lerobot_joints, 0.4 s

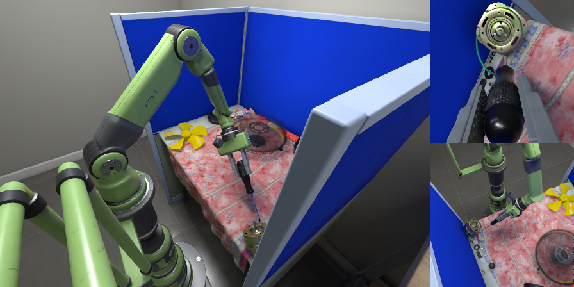R joints -7 44 112 -77 71 -3, 350 -133 160, -14 -75 -64, -64 56 -53, 31. Camera 47 -410 646, 42 63 -65, 83 -56 0
{"j1.pos": -6.7, "j2.pos": 44.4, "j3.pos": 111.6, "j4.pos": -77.2, "j5.pos": 71.0, "j6.pos": -2.9, "grip.pos": 30}

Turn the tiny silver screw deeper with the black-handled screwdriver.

{"j1.pos": -7.0, "j2.pos": 43.5, "j3.pos": 113.8, "j4.pos": -80.1, "j5.pos": 68.6, "j6.pos": -50.0, "grip.pos": 0}
